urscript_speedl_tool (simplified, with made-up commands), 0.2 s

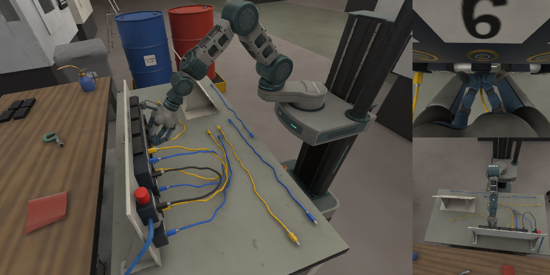R -245 533 630, -53 83 -18, 33 39 86, 1, tips 0 -6 158, 9 0 159, 0 14 160, -14 0 160. Base. Camera 632, -4 65 76, 100 6 0

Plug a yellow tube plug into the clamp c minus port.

speedl(in_tool([-0.002, 0.001, -0.001, 0.23, 0.21, 0.01]), a=5)
rq_move(255)
set_thumb([0.000, 0.000, 0.000])
set_index([0.000, 0.000, 0.000])
set_middle([0.000, 0.000, 0.000])
set_ring([0.000, 0.000, 0.000])
set_base([0.000, 0.000, 0.00])
